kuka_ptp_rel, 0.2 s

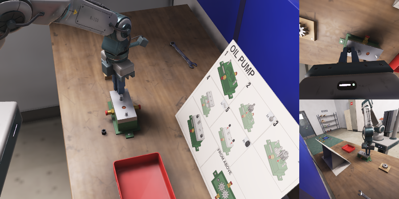R joints 6 34 44 107 -30 52 -163, 493 218 73, 0 -1 -100, 57 -82 0, 12. Torso joints 499. Camera 551 -626 830, 3 72 -69, 100 -4 1

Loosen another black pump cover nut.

PTP_REL {A1 0.56, A2 0.26, A3 1.03, A4 0.13, A5 -1.18, A6 0.25, A7 -1.00}
GRIP(0.3)
